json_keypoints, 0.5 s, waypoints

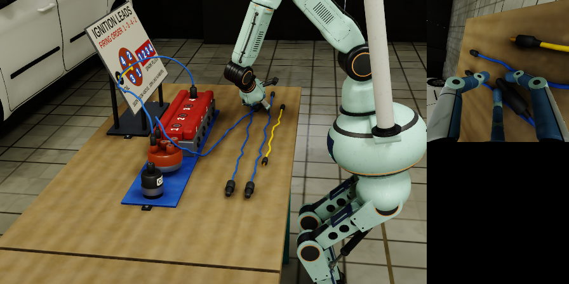R 295 -93 21, -24 -71 -67, 22 63 -74, 32, tips 0 -26 147, 20 11 146, -20 11 146. Base. Camera 130 1872 770, 16 -89 -42, -99 -16 -3
{"arm": {"points": [322.9, -7.8, 100.9, 289.0, -108.8, 39.9, 300.2, -76.2, 1.5], "thumb": [0.0, -25.7, 146.9], "index": [20.4, 11.3, 146.1], "middle": [-19.6, 10.5, 145.7]}, "base": [0.0, 0.0, 0.000]}

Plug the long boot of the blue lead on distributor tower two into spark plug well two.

{"arm": {"points": [331.4, 18.8, 98.9, 296.4, -85.4, 41.7, 309.7, -46.2, -4.3], "thumb": [0.0, -26.3, 146.8], "index": [23.8, 13.6, 146.6], "middle": [-25.9, 20.8, 147.7]}}
